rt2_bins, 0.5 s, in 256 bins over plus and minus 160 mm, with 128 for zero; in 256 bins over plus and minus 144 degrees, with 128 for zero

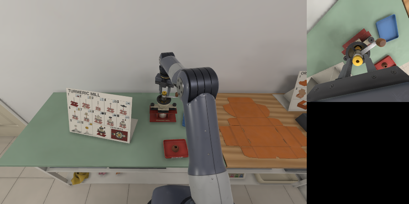R 646 159 231, 1 0 -100, -26 -97 0, 38. Base. Camera 22 163 781, 70 7 -71, 11 -99 0

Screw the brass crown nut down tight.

0 128 128 128 128 128 185 167 128 128 128
